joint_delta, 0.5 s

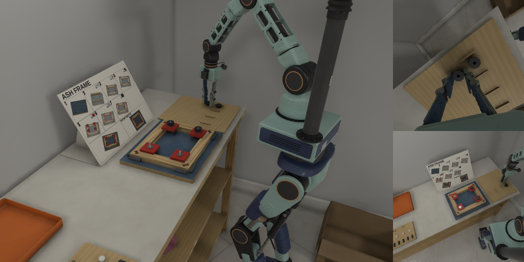R joints 10 41 -5 101 6 38 -103, 520 -121 31, 0 0 -100, -100 9 0, 31. Torso joints 402. Base. Camera -371 1191 772, 51 -70 -50, -80 -61 4

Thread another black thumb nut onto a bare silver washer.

R464396543540449561440490 B500500500
